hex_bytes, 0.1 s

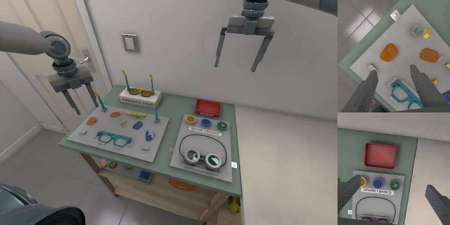R 263 253 534, 0 100 0, 96 0 -30, 128. L -355 410 459, 0 100 -1, 78 0 63, 64. Base. Camera 520, 0 69 72, 100 0 0

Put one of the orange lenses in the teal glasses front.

80080080080080080000082B8068767FE7FE65D7FE800800800
